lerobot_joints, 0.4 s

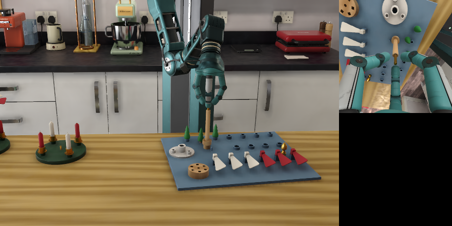R joints -75 22 114 -24 -102 -154, 232 398 178, 0 0 -100, -81 -59 0, 24, tips 0 -21 152, 17 10 153, -18 10 152. Torso joints 773. Base. Camera 1216 1168 600, -68 -65 -35, -69 72 1
{"j1.pos": -75.2, "j2.pos": 22.2, "j3.pos": 113.8, "j4.pos": -24.4, "j5.pos": -101.7, "j6.pos": -153.7, "grip.pos": 16, "thumb_x.pos": 0.0, "thumb_y.pos": -20.8, "thumb_z.pos": 152.3, "index_x.pos": 17.4, "index_y.pos": 10.1, "index_z.pos": 152.5, "middle_x.pos": -17.6, "middle_y.pos": 10.2, "middle_z.pos": 152.2, "t1.pos": 773.3, "forward.pos": 0.0, "left.pos": 0.0, "turn_left.pos": 0.0}

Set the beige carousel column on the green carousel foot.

{"j1.pos": -75.2, "j2.pos": 16.6, "j3.pos": 107.0, "j4.pos": -23.9, "j5.pos": -90.4, "j6.pos": -148.5, "grip.pos": 17, "thumb_x.pos": 0.0, "thumb_y.pos": -20.9, "thumb_z.pos": 152.3, "index_x.pos": 17.6, "index_y.pos": 10.4, "index_z.pos": 152.6, "middle_x.pos": -17.1, "middle_y.pos": 9.7, "middle_z.pos": 152.2, "t1.pos": 773.3, "forward.pos": 0.0, "left.pos": 0.0, "turn_left.pos": 0.0}
